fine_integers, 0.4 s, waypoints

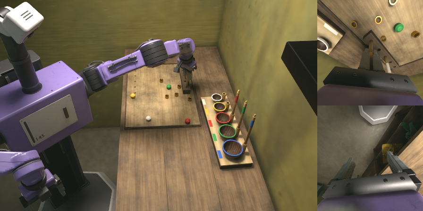R 355 -161 182, 0 0 -100, 0 100 0, 94. L 172 729 108, 0 20 -98, -100 2 0, 11. Base. Camera 930 -194 1058, -52 49 -70, 68 73 0
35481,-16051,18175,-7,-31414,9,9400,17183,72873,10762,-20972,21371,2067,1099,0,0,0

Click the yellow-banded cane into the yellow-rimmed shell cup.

35474,-16108,18168,-7,-31418,-4,9400,23155,73300,16234,-21122,21228,2069,0,2,-1,0
